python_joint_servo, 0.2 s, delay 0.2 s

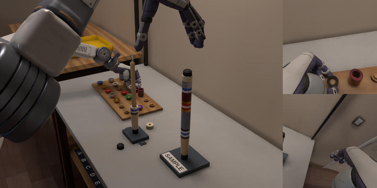R joints 127 39 -83 86 -90 97 -133, 556 -188 1226, 0 0 -100, 100 0 0, 96, tips 15 -12 123, 21 106 124, 4 106 125, -13 107 122, -28 104 102. L joints 76 75 -98 67 123 -25 8, 607 564 773, 23 -44 -87, -89 -45 0, 12, tips 15 -28 125, 15 -66 126, 6 -43 74, -10 -40 66, -21 -39 60. Torso joints 582. Base. Camera 386 -806 1424, 16 88 -44, 98 -19 -3
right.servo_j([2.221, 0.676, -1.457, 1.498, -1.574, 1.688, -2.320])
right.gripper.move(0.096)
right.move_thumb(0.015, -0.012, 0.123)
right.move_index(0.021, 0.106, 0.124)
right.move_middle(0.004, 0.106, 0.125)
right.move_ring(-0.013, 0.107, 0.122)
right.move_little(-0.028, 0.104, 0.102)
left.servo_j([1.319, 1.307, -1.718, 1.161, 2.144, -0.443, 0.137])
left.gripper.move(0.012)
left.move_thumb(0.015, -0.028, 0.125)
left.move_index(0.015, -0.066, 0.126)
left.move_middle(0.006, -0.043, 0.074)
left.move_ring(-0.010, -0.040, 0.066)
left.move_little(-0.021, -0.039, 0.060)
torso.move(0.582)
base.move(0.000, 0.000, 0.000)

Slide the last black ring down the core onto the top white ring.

right.servo_j([2.222, 0.678, -1.456, 1.500, -1.574, 1.688, -2.319])
left.servo_j([1.399, 1.344, -1.737, 1.233, 2.021, -0.478, 0.265])
left.gripper.move(0.000)
left.move_thumb(0.017, -0.041, 0.120)
left.move_index(0.018, -0.053, 0.121)
left.move_middle(0.006, -0.044, 0.070)
left.move_ring(-0.010, -0.040, 0.063)
left.move_little(-0.020, -0.039, 0.056)
